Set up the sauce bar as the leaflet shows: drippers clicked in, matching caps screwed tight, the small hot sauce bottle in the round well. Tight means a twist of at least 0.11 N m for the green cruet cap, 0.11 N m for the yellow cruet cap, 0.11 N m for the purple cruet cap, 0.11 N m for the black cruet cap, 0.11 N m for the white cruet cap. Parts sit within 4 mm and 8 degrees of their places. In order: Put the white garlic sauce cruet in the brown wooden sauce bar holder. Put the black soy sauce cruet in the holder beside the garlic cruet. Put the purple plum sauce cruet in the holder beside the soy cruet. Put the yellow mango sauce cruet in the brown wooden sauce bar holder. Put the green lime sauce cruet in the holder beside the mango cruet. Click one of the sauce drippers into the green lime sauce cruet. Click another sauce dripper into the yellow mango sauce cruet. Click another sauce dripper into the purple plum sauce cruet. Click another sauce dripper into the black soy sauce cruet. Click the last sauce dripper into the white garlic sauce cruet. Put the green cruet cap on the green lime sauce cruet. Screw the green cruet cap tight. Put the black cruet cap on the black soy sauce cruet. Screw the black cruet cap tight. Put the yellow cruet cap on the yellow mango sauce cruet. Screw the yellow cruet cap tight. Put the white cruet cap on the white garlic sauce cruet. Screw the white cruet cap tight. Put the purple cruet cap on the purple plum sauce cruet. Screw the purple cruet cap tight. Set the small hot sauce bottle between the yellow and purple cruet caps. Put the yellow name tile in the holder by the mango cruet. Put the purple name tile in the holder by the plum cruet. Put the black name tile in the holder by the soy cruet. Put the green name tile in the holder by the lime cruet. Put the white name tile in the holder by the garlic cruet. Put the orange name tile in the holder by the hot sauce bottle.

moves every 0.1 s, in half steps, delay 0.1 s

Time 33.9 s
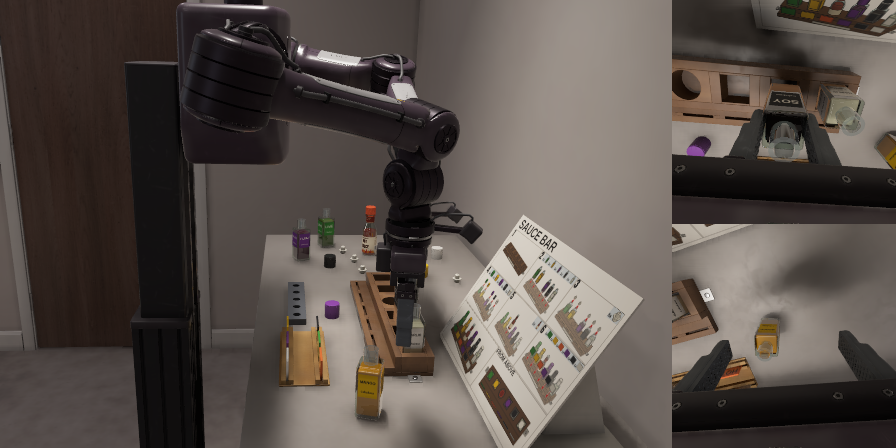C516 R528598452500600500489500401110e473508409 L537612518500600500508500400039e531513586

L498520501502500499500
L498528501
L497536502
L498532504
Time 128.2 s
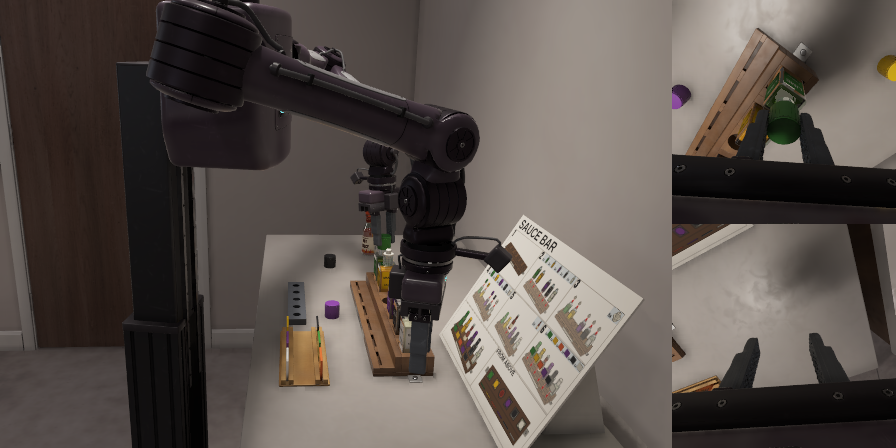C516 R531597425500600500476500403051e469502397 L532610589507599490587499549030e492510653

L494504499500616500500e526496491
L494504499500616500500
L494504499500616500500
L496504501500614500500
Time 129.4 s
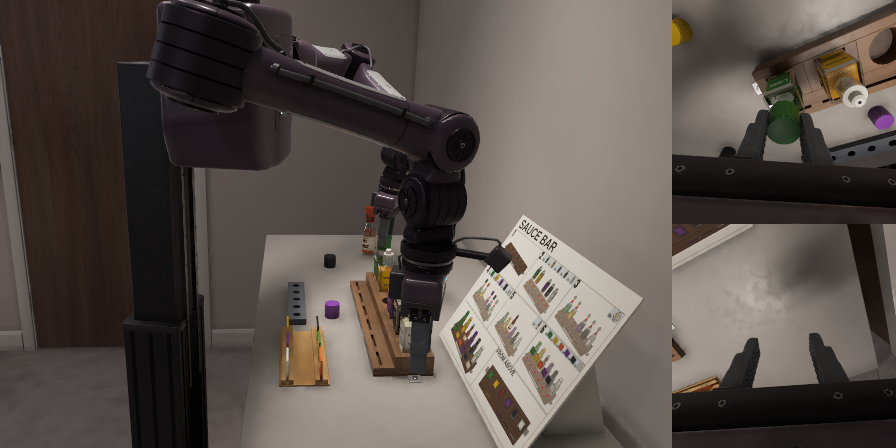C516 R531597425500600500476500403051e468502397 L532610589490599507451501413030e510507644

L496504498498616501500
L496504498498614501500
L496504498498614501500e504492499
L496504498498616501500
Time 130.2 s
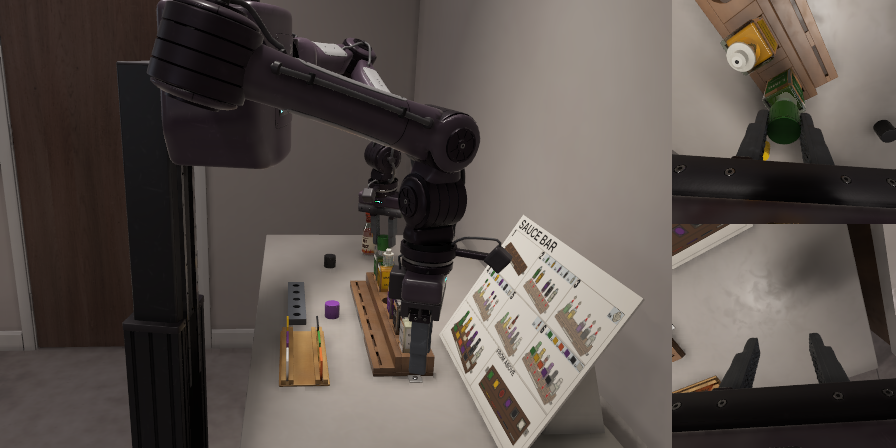C516 R531597425500600500476500403051e469502397 L532610589508599511419501558030e510504644

L496504498497506502500
hold
hold
L497498502500492500500
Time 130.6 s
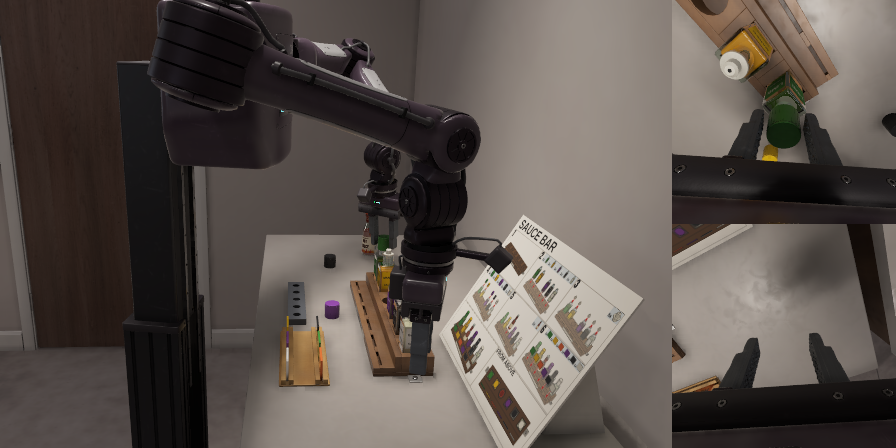C516 R531597425500600500476500403051e469502397 L532611589508599509420500560040e510505644

L495498504500452500500
L495500504498410501500
L496500501496392501500
L496498501497388500500
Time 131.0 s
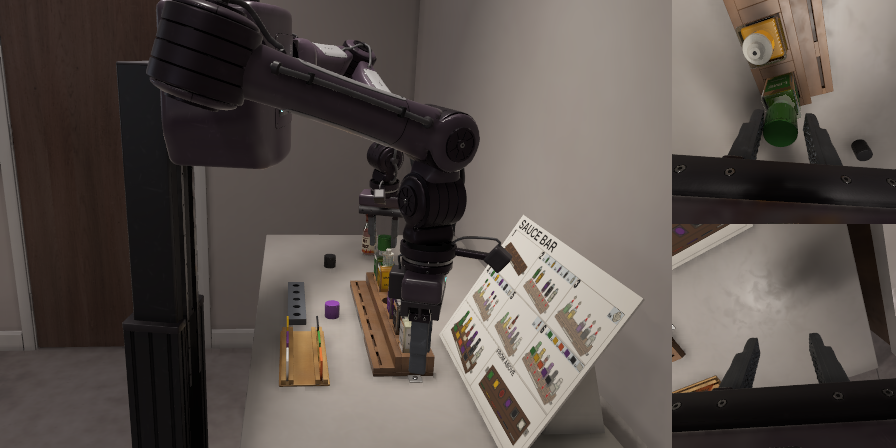C516 R531597425500600500476500403051e469502397 L531611589502599511402500518040e511505643

L496498501497388500500
L494500499497388500500e498502501
L496500501499386498500
L497498500499386498500
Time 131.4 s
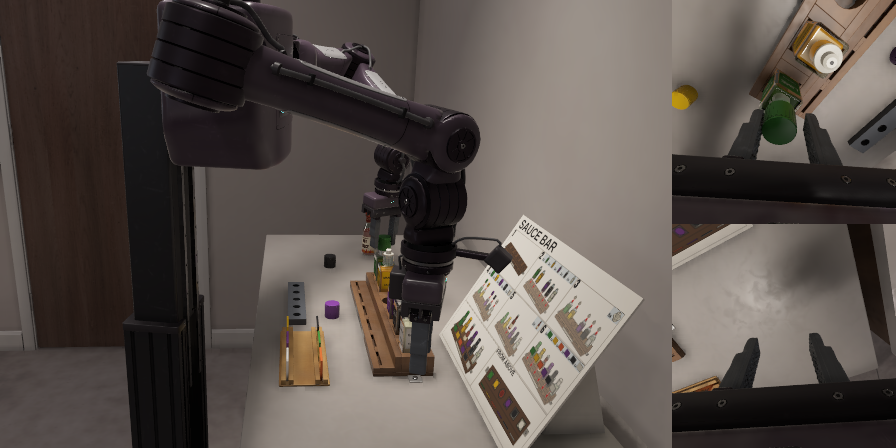C516 R531597425500600500476500403051e468502397 L531611589494600507422500437040e510507644

L496498498498388497500
L499500498498388497500
L499500498499388498500e484502509
L500500500500388497500
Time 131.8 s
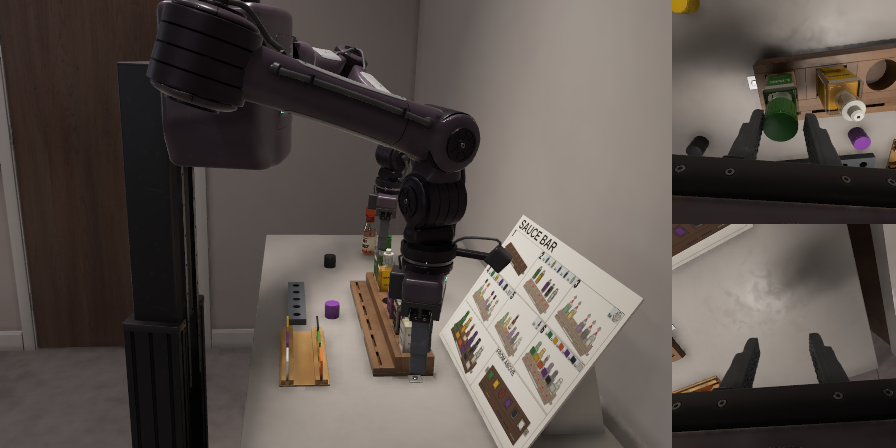C516 R531597425500600500476500403051e468502397 L531611589493600500498500400040e505509647

L502498499502388496500
L498498501502386499500
L498498501502386499500
L500500500502388499500e494498505
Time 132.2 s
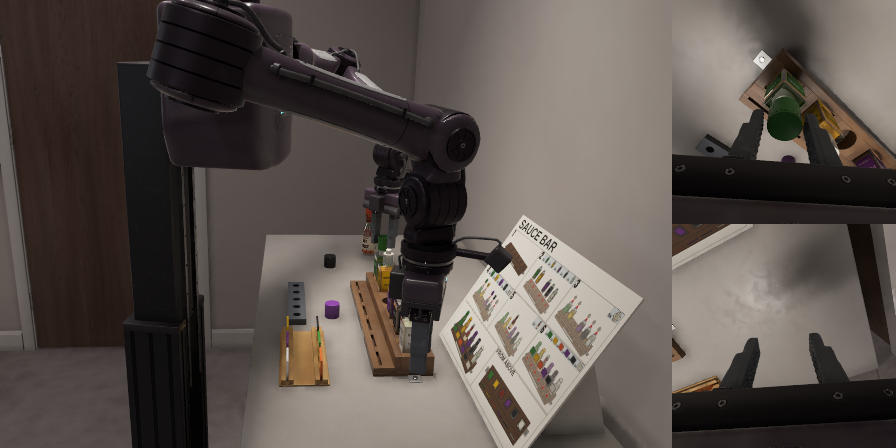C516 R531597425500600500476500403051e468502397 L531610588496600496575500434040e501510649

L500500500502388499500
L501498502502388499500
L498500501503388500500
L498500501503388500500
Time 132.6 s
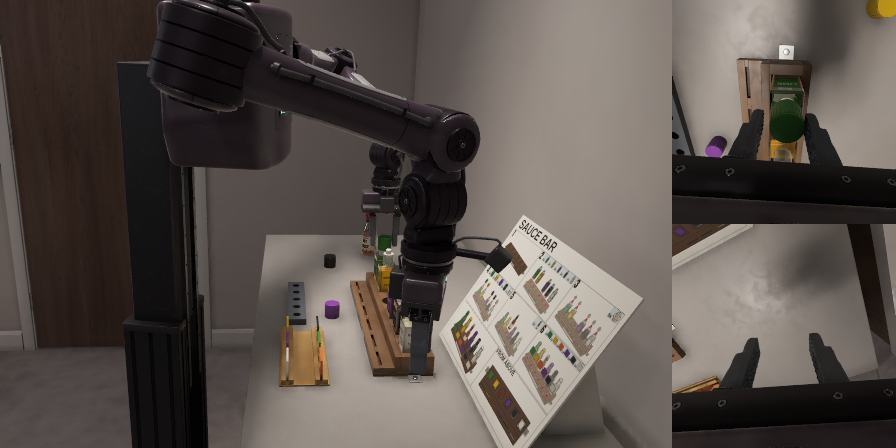C516 R531597425500600500476500403051e469502397 L532610588501600496599500514040e499510650

L500500503501388502500e508500497
L500498503501386502500
L498498501501386502500
L497498502500388503500
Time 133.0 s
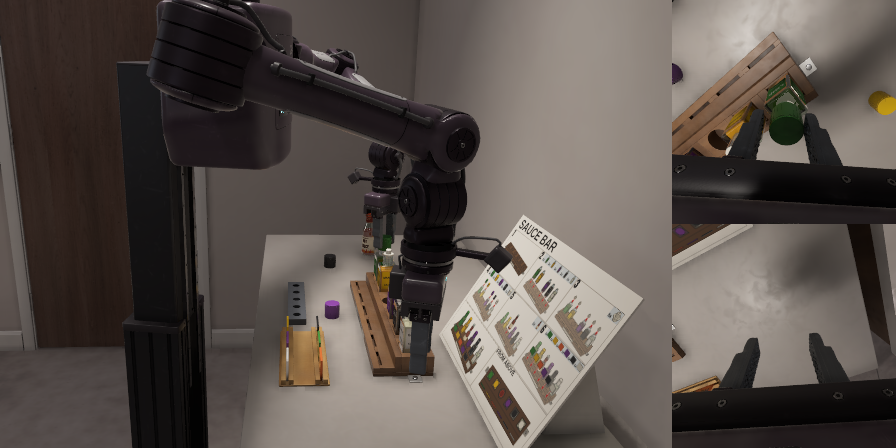C516 R531597425500600500476500403051e469502397 L532610589502600499544500590040e500511650

L497500502500388503500
L498500501500396503460e509500496
L497498500501436502500
L498498501500478500500
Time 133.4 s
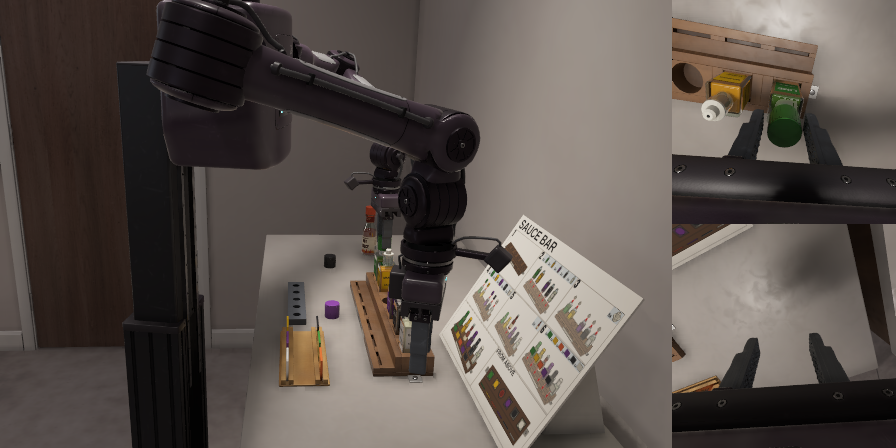C516 R531597425500600500476500403051e469502397 L532610589500600500478500598040e501512649

hold
hold
hold
hold
hold
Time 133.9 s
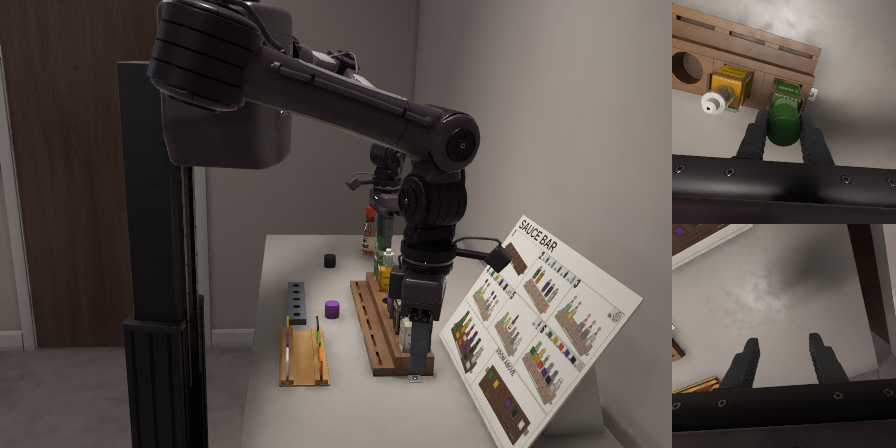C516 R531597425500600500476500403051e469502397 L532610589500600500474500597030e501512649

L497500500500548500500
L497502500500596500500
L497502500500610500500
L497502500500612500500
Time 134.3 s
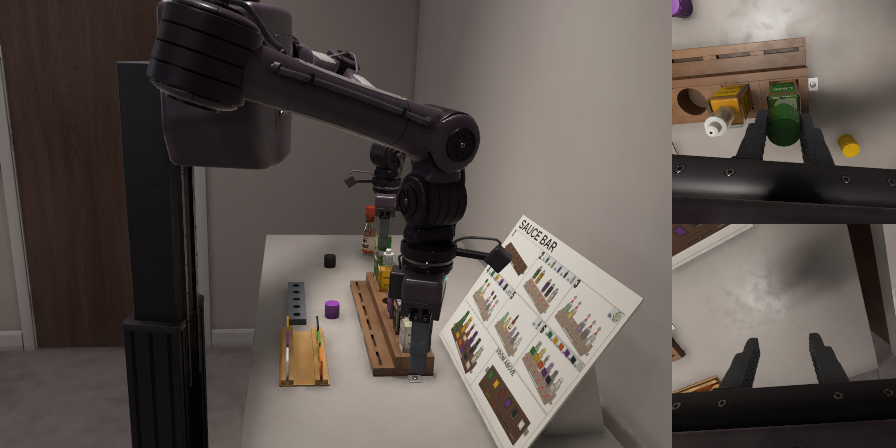C516 R531597425500600500476500403051e469502397 L532610589500600500521500598030e501512649

L497502500500614500500e508496497
L497502500500614500500
L496502498500612500500
L496502498500612500500e508494497
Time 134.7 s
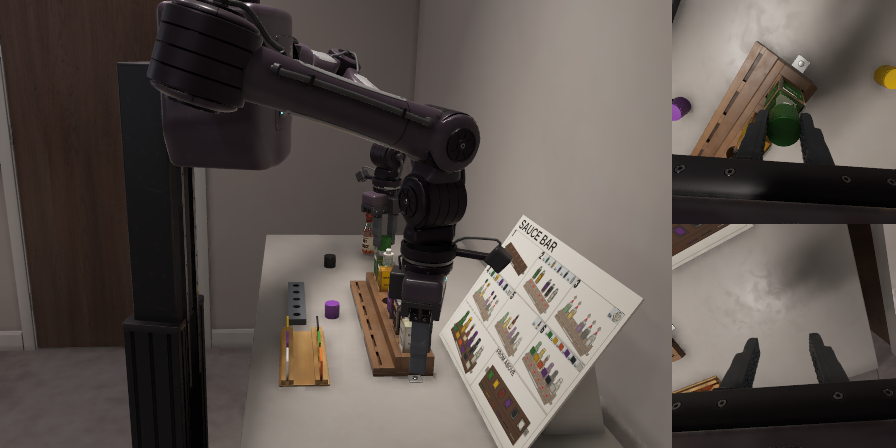C516 R531597425500600500476500403051e469502397 L532610589500600501588500548030e501511649

L496502498498614501500
L498502497498614501500
L496502498498612501500
L495502496498612501500e506494498
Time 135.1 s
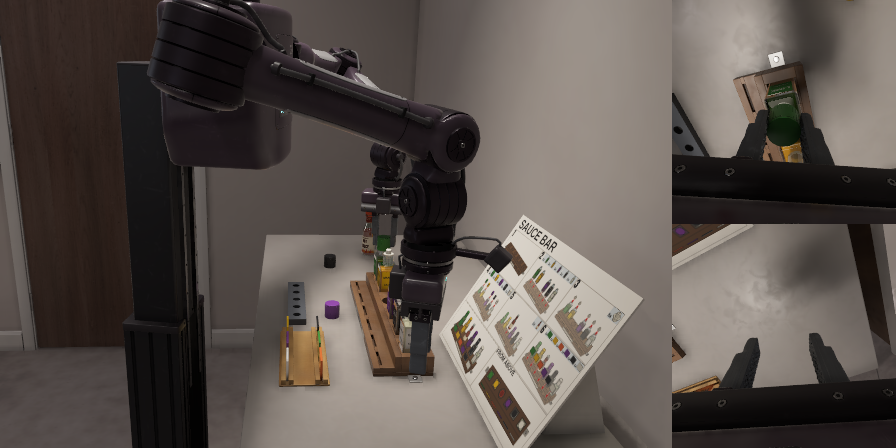C516 R531597425500600500476500403051e469502397 L532611589500600501593500464030e502510649

L495502496498614501500
L496502498498614501500
L496502498498614501500
L494502499498612501500e505494496
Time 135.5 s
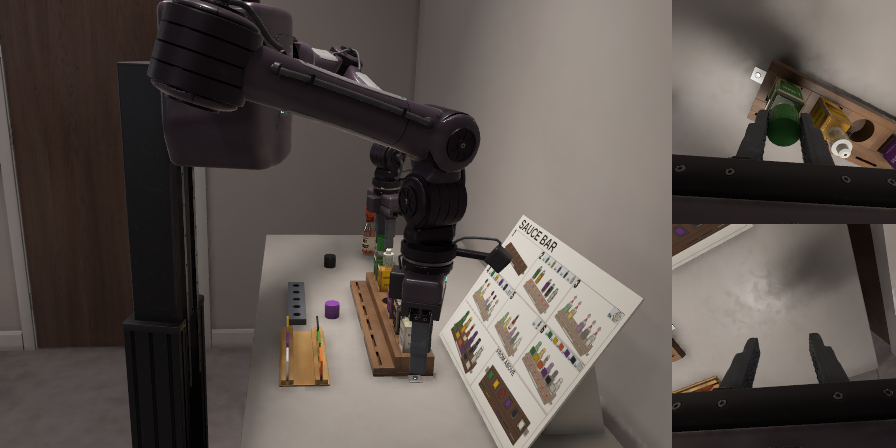C516 R531597425500600500476500403051e469502397 L532611589501600501523500403030e502509649

L494502499498612501500
L494502499500614503500
L494502499500614503500
L494502499498612501500e506490498
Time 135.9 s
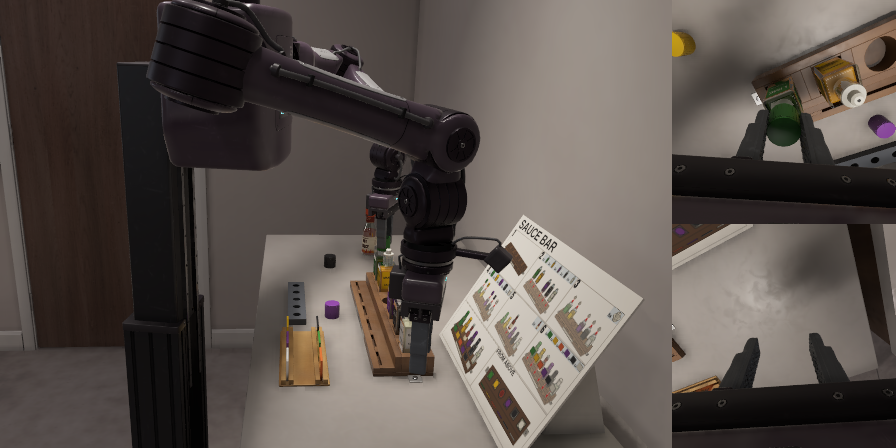C516 R531597425500600500476500403051e468502397 L532611589501600501450501414030e503508648

L496502501498612501500
L496502501500612503500
L496502501500612503500
L496502501500614500500
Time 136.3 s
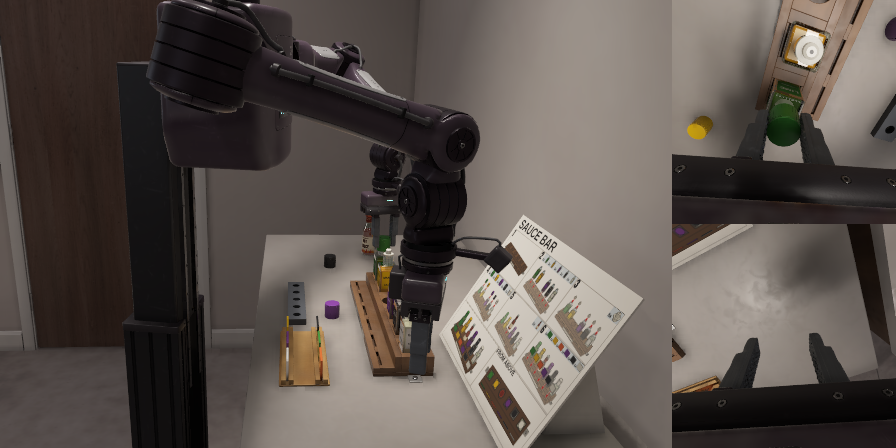C516 R531597425500600500476500403051e468502397 L532611589500600500400500493030e504507648

L496502501500612500500e507492500
L498502501498604501510
L498502501498566501500
L498502501500522500500
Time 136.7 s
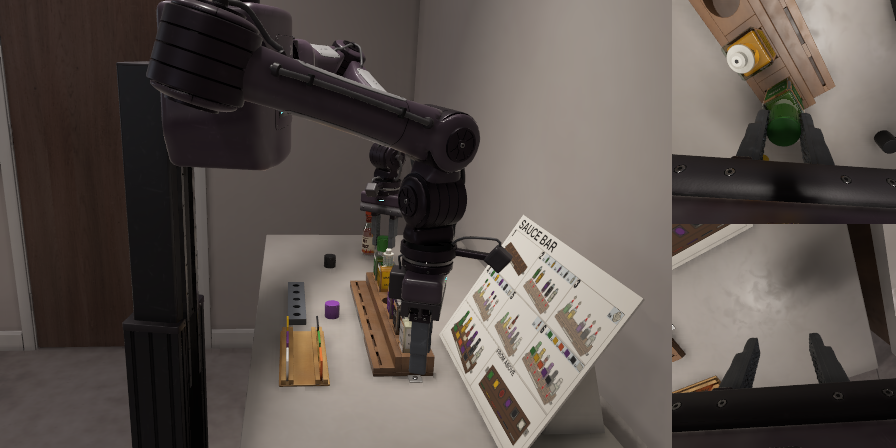C516 R531597425500600500476500403051e468502397 L532611589500600500418500557030e504506648

hold
hold
hold
hold
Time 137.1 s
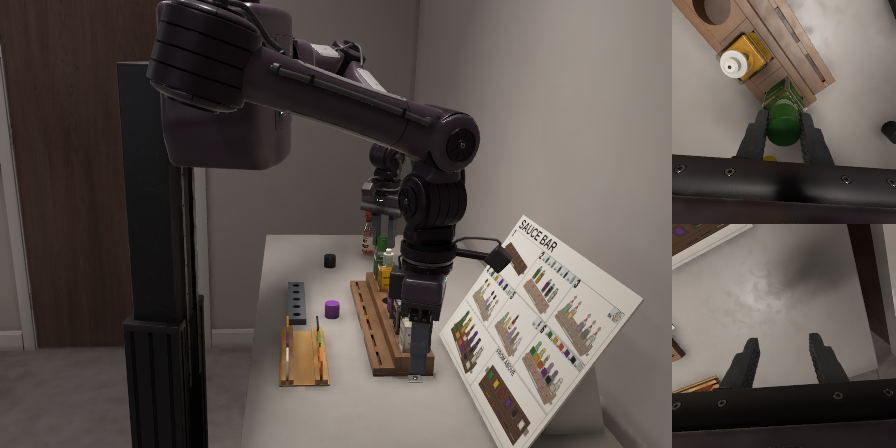C516 R531597425500600500476500403051e469502397 L532611589500600500421500561039e504506648

hold
L497498500500492500500
L497498500500454500500
L497498500500412500500
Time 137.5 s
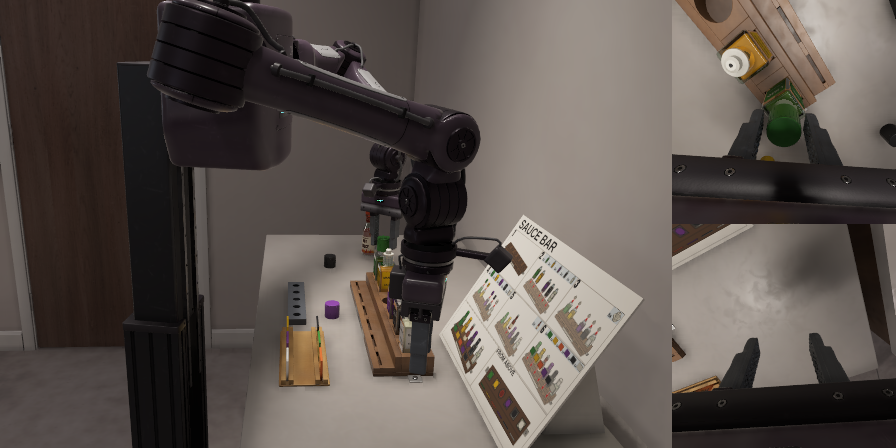C516 R531597425500600500476500403051e468502397 L532611589500600500416500555040e504506648

L498498501500394500500
L498498501500392500500e503500500
L498498501499392498500
L498500501499392498500
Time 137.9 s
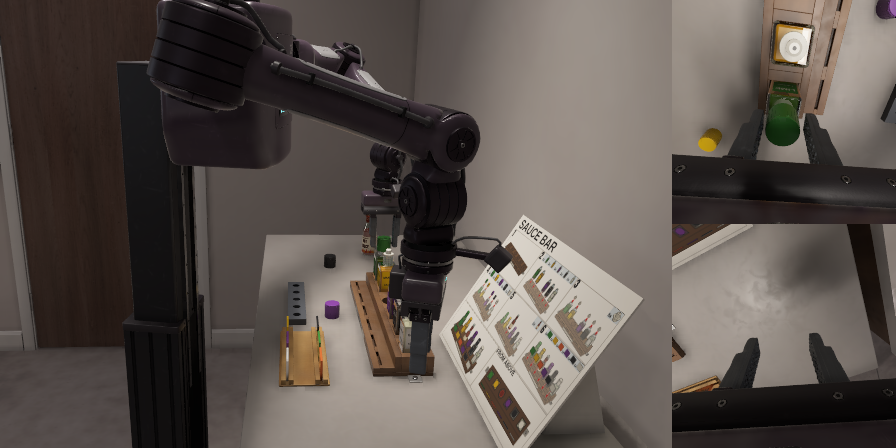C516 R531597425500600500476500403051e469502397 L532611589500600500402500479040e504507648

L498500501500392500500
L498498501500392500500
L498498501500392500500e503502500
L498498501500400500460
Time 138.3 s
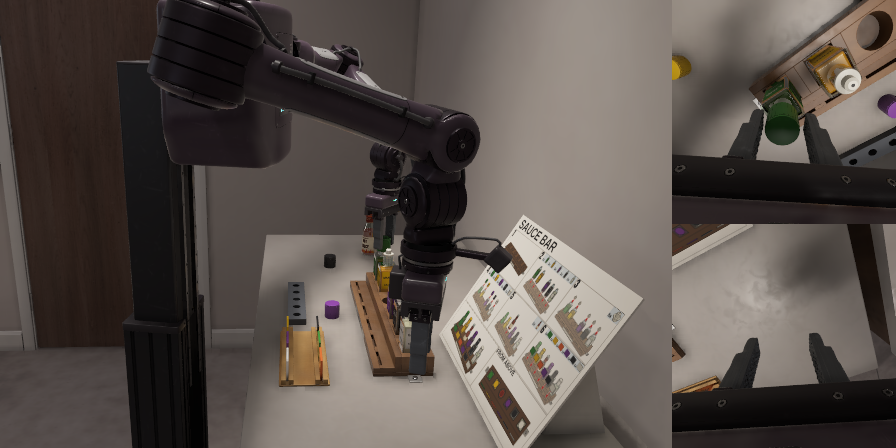C516 R531597425500600500476500403051e469501397 L532611589500600500450500413040e503508648

L497498500500438500500
L496500501500478500500
L498500501
hold
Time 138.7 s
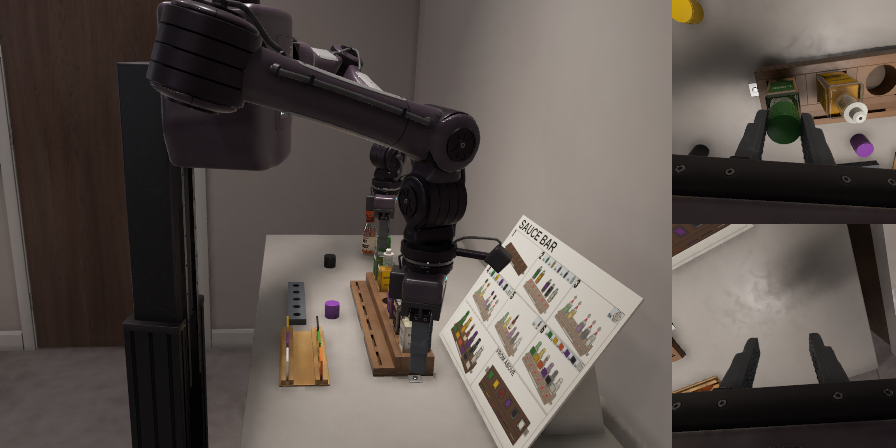C516 R531597425500600500476500403051e468502397 L531611589500600500486500401031e503509649

hold
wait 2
L498500501500546500500
L498502501499592498500e505494496
Re506496501 L497502500499606498500
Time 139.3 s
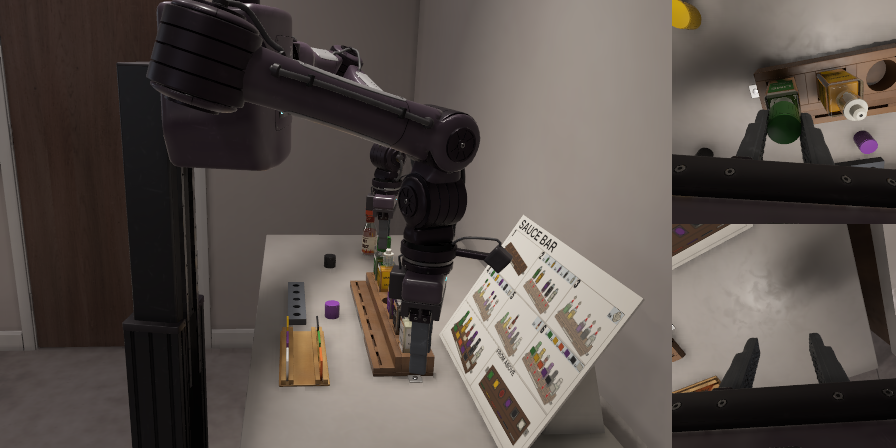C516 R531597425500600500476500403051e468503397 L532611589500600500462500407030e503508648

L499502498500608500500
L499502498500610500500
L499502498499608498500
L497502500499608498500
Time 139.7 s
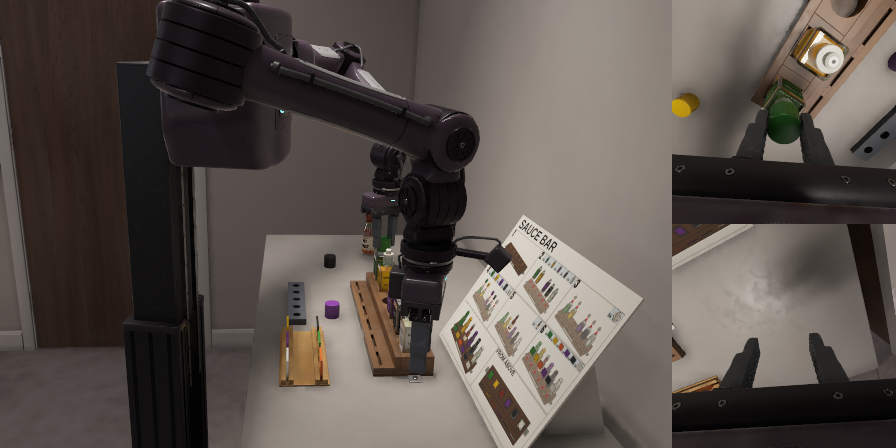C516 R531597425500600500476500403051e469502397 L532611589500600501410500456030e504506648

L497502500499608498500
L496502498499608498500
L496502498500602500500
L497502500500566500500
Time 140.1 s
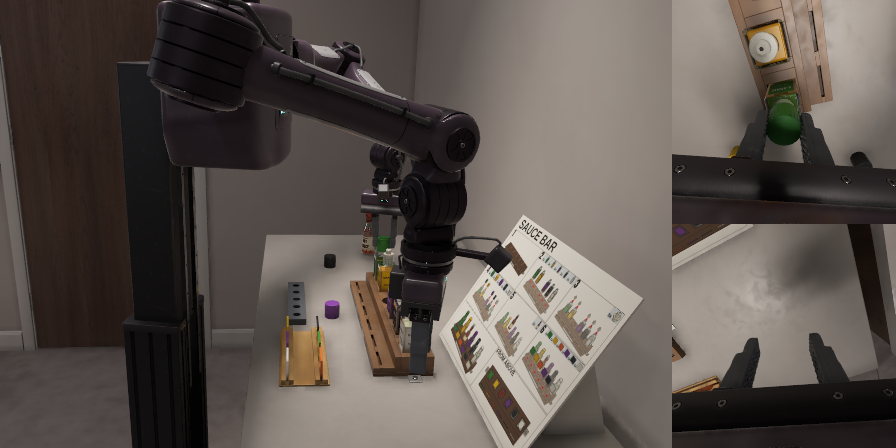C516 R531597425500600500476500403051e469502397 L532611589500600500406500534031e504506648

L497502500500526500500
L498500501
hold
L498500501500502500513
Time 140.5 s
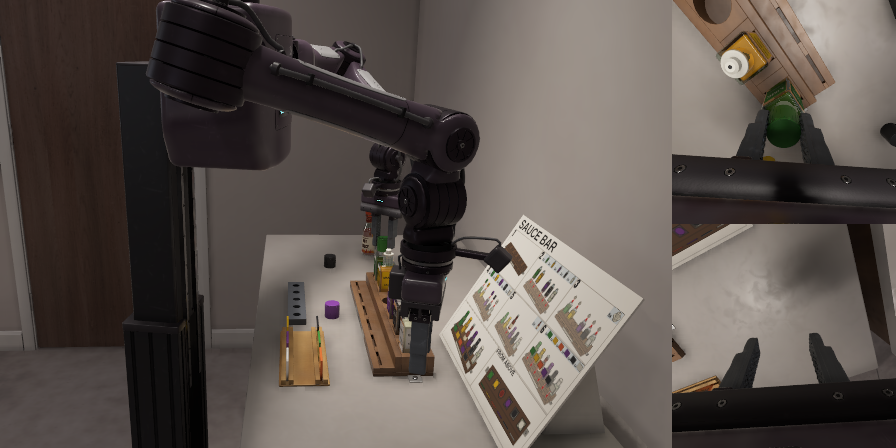C516 R531597425500600500476500403051e469502397 L532611589500600500420500559030e504506648

hold
hold
hold
hold
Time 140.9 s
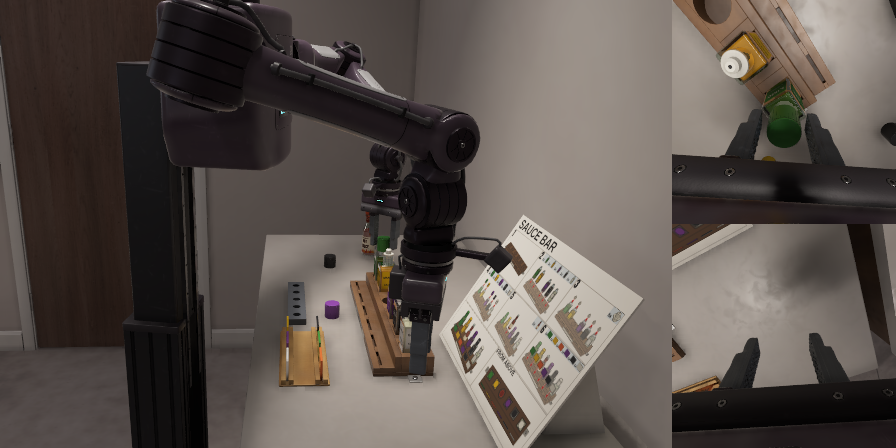C516 R531597425500600500476500403051e469502397 L532611589500600500420500560043e504506648

hold
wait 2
L498472501
L496444505500496500503
L484436522500476500500
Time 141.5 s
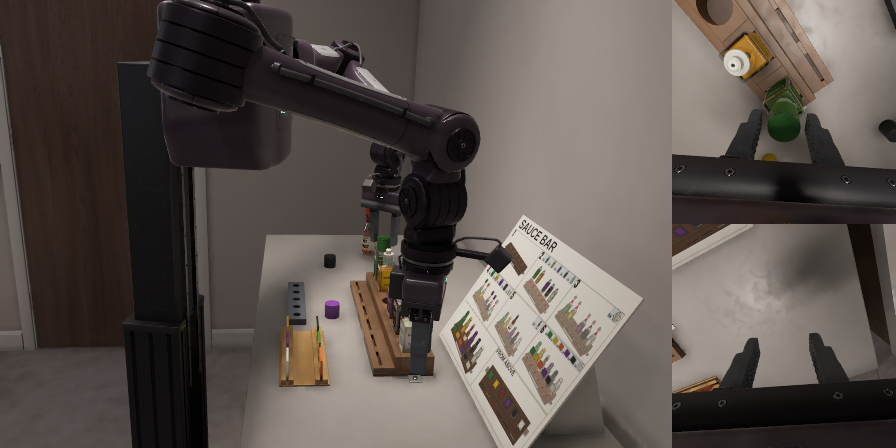C516 R531597425500600500476500403051e468502397 L532607589500600500420500560043e504506648

L467444543500450500508
L453476561500428500500
L445512573500414500500
L444534575498412501500
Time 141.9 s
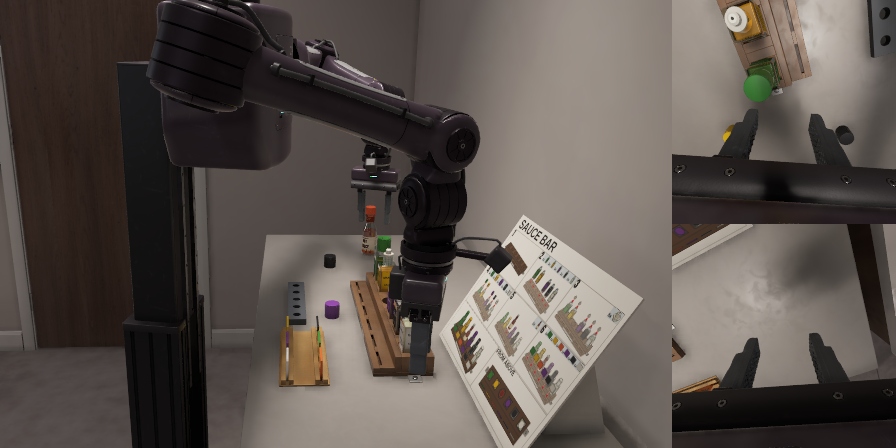C516 R531597425500600500476500403051e468502397 L524599599500600500402500522051e487505655

L446544574498414501500
L448548570500416500500
L449548569502416499500e412504494
L448548567500416500500e426494492
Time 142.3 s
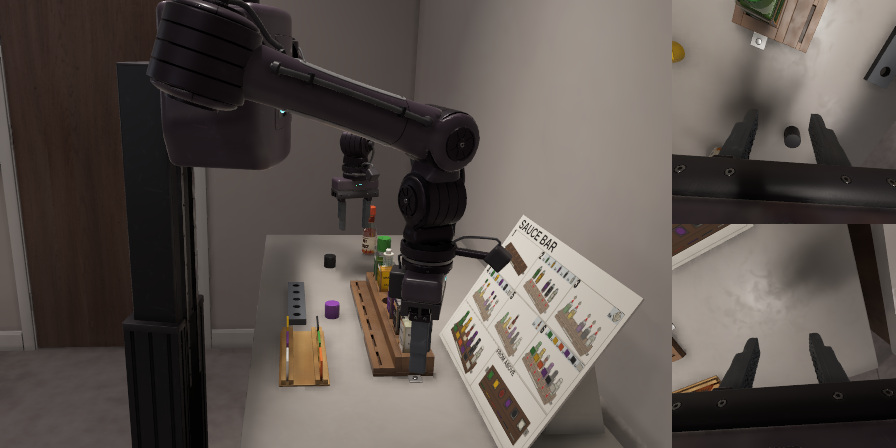C516 R531597425500600500476500403051e469502397 L513609615500600499410500457051e463508658

L450548566500420500500
L450548566501424502500
L457546558500430500500e475484494
L470540540502452499500e503482500
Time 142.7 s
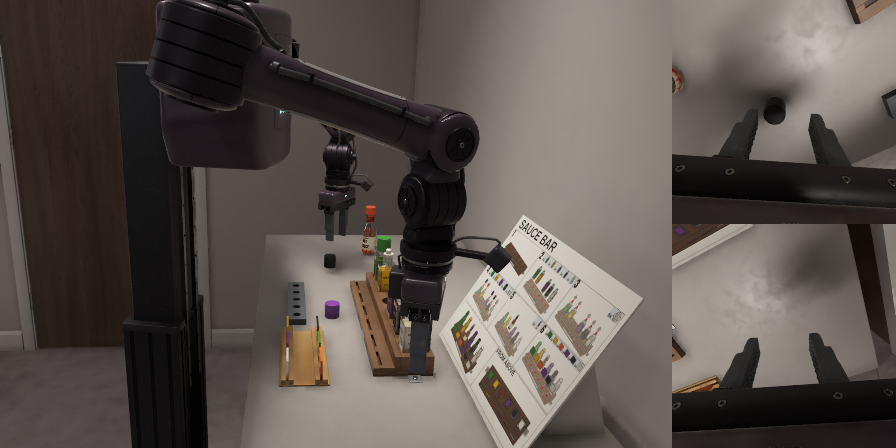C516 R531597425500600500476500403051e469502397 L502620630500600500451499413051e449506656

L484532522502474499500e522486506
L493518508
L497504500500498500500
hold
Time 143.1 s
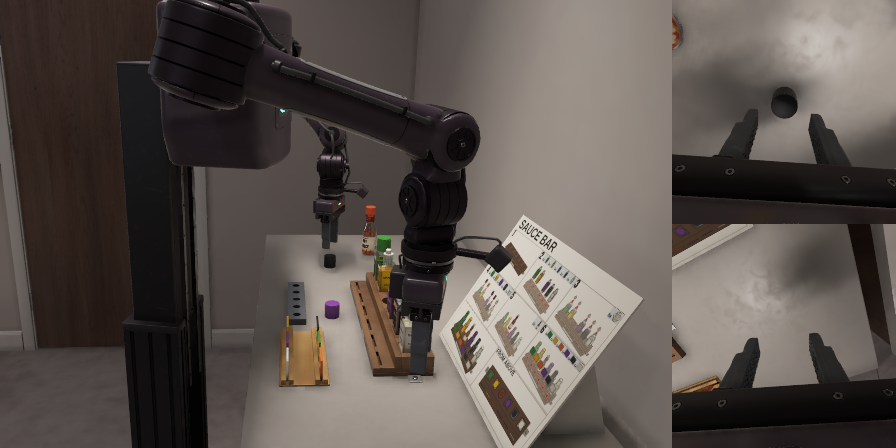C516 R531597425500600500476500403051e469502397 L499626634500600500468500405051e451503656

L497498500
L497502500
L497518500e529498505
L500534500e547502509
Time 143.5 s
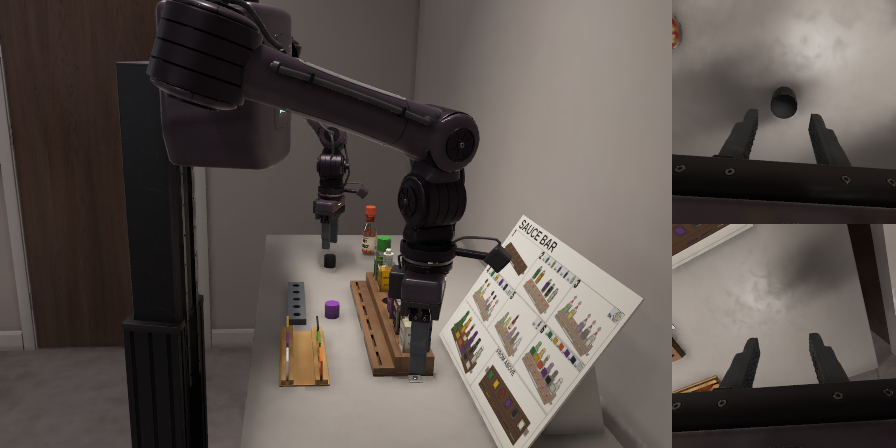C516 R531597425500600500476500403051e469502397 L499628634500600500468500405051e453503657

L502542499e555506506
L500542500e556506505
L497536500e548510504
L497526500e534508502
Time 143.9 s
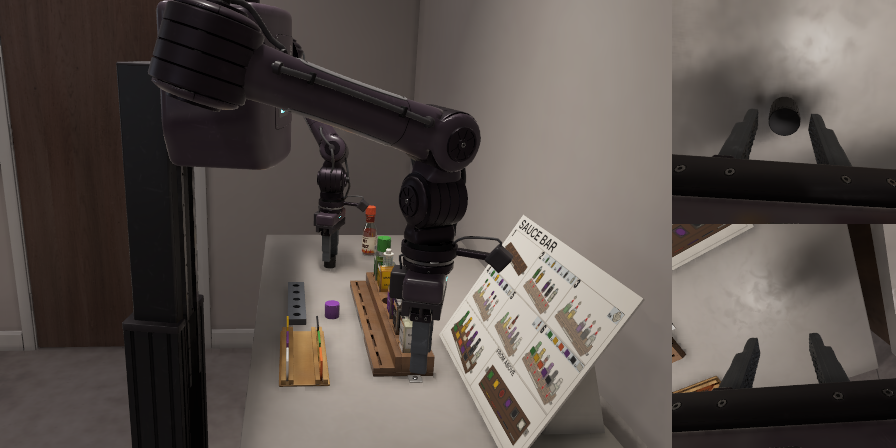C516 R531597425500600500476500403051e469502397 L499636634500600500468500405051e462504658

L497512500
L497502500
L497500500
L497500500500500500460
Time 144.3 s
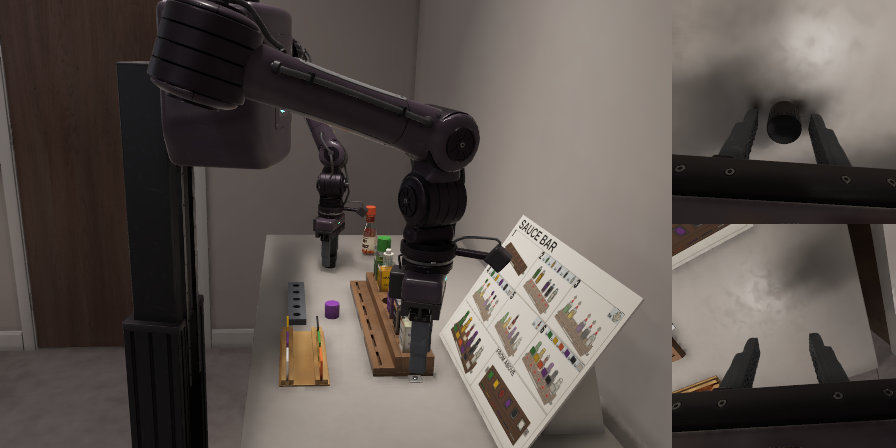C516 R531597425500600500476500403051e469502397 L499639634500600500468500405051e467505658

L497498500500500500460
L499498498500500500460
hold
L498500501500500500460
L498500501500500500469
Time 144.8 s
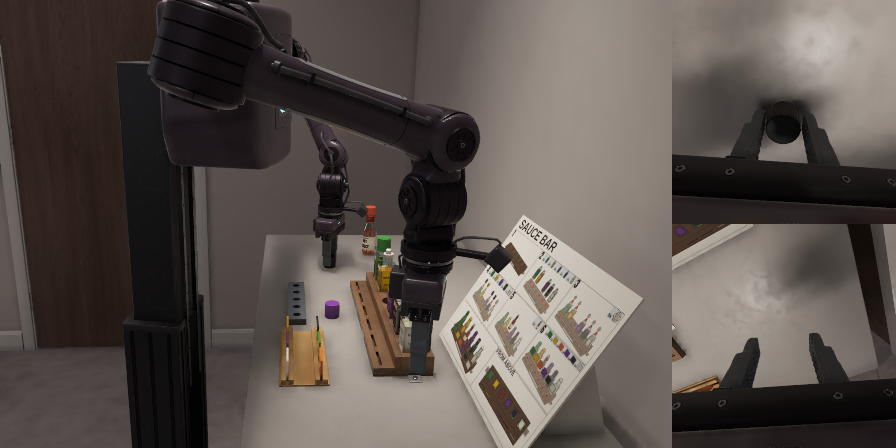C516 R531597425500600500476500403051e469502397 L499639634500600500468500405031e467505658

hold
hold
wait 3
L503474488499496498500
L508448471499492498500e476482498
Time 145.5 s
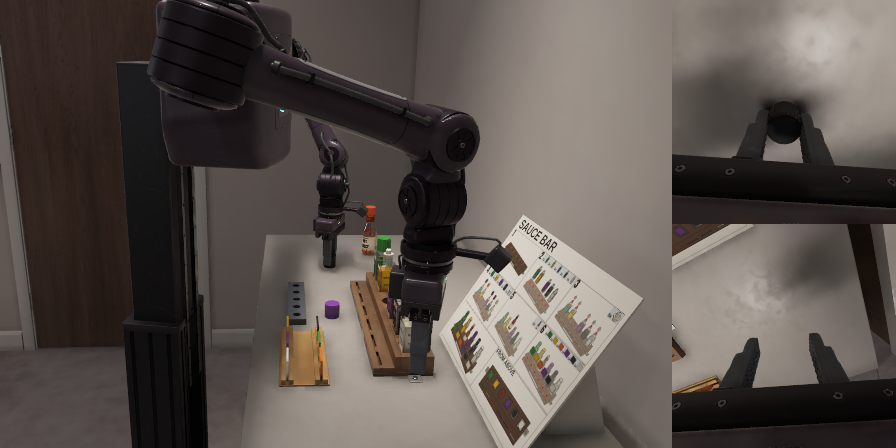C516 R531597425500600500476500403051e469502397 L499638633500600500468500405030e467505658

L513446442500484500500e497492500
L523456415501476502500e526512501
L530460404501474502500
L531462403500474500500
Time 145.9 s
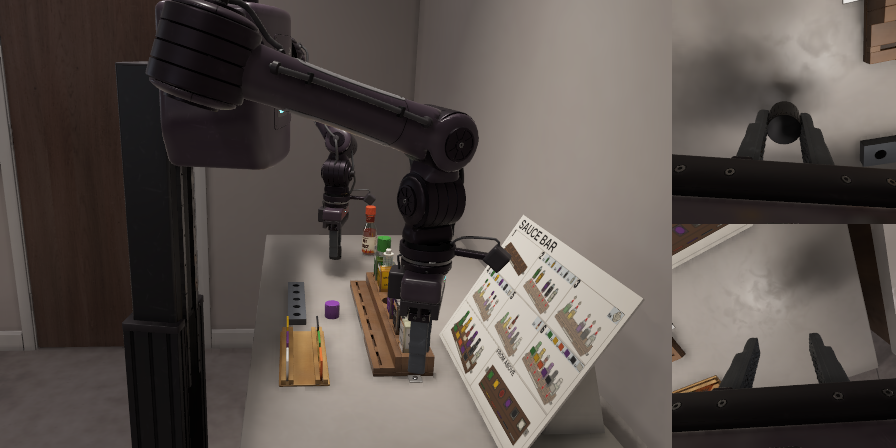C516 R531597425500600500476500403051e469502397 L504627619500600500482500402030e465504658

L530464401500472500500
L530464404500472500500
L527464404500472500500
L529464403500472500500
